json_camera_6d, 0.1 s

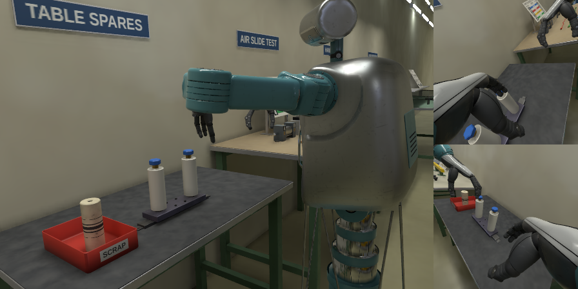R 177 -76 1316, -5 97 -23, -97 1 24, 72, tips 15 3 124, 21 90 126, 4 90 125. L -31 -29 1120, 23 92 32, 35 23 -91, 80, tips 15 1 124, 21 -94 125, 4 -95 125. Camera 472, -5 -98 -19
{"right": {"position": [0.177, -0.076, 1.316], "rotation": [-0.237, -0.238, -0.942, -0.970, 0.006, 0.242], "gripper": 0.072, "thumb": [0.015, 0.003, 0.124], "index": [0.021, 0.090, 0.126], "middle": [0.004, 0.090, 0.125]}, "left": {"position": [-0.031, -0.029, 1.120], "rotation": [0.908, -0.318, 0.274, 0.354, 0.228, -0.907], "gripper": 0.080, "thumb": [0.015, 0.001, 0.124], "index": [0.021, -0.094, 0.125], "middle": [0.004, -0.095, 0.125]}}

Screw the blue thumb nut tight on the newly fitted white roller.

{"done": true}
